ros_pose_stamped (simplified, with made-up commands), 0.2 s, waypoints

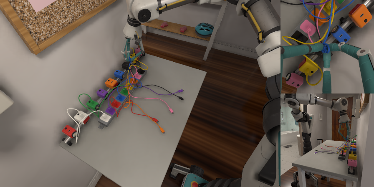R 654 -328 160, 21 5 -98, 95 23 22, 1, tips 0 -14 196, 4 0 200, -2 0 199. Base. Camera 277 201 681, 32 -53 -79, -88 -47 -4
pose: {position: {x: 0.6541, y: -0.3284, z: 0.1601}, orientation: {x: 0.615, y: 0.781, z: 0.085, w: 0.068}}
gripper: {position: 0.0010}
thumb: {thumb_x: 0.0000, thumb_y: -0.0144, thumb_z: 0.1963}
index: {index_x: 0.0045, index_y: -0.0002, index_z: 0.1999}
middle: {middle_x: -0.0018, middle_y: 0.0001, middle_z: 0.1992}
base: {forward: 0.0000, left: 0.0000, turn_left: 0.000}

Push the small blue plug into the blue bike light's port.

pose: {position: {x: 0.6821, y: -0.3156, z: 0.1425}, orientation: {x: 0.684, y: 0.721, z: 0.078, w: 0.074}}
gripper: {position: 0.0524}
thumb: {thumb_x: 0.0000, thumb_y: 0.0121, thumb_z: 0.1856}
index: {index_x: -0.0374, index_y: -0.0212, index_z: 0.1730}
middle: {middle_x: 0.0372, middle_y: -0.0222, middle_z: 0.1732}
base: {forward: 0.0002, left: 0.0001, turn_left: 0.000}
